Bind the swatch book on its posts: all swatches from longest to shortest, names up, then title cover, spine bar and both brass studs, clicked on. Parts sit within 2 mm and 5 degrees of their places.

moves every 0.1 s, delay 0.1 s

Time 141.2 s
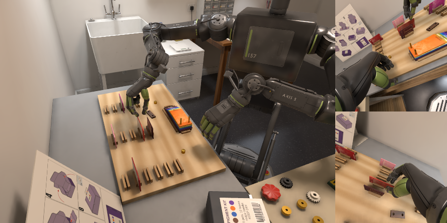C536 R473629418508595470406497465013t515533624i524561625m507561625r490540566l479539560e483582519 L541632399494599513591500541035t515478625i521429625m504428626r488427622l473425609e638596376

hold
hold
hold
R501505500
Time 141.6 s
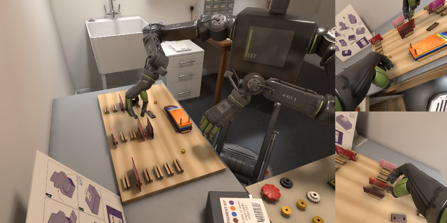C536 R472629418507595469406496465013t515533624i524561625m507561625r490540566l479539560e483582519 L541632399494599513591500541035t515478625i521429625m504428626r488427622l473425609e638596376

R500511499499499500500
R500513499
R500510500e500501499
R501505500e499498498
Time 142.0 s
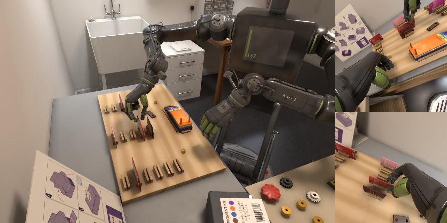C536 R472635418508595469407496464013t515533624i524561625m507561625r490540566l479539560e483584519 L541632399494599513591500541035t515478625i521429625m504428626r488427622l473425609e638596376

R501500500500500501500e499498499
hold
R502499501
Rt500505500i500495500m500495500
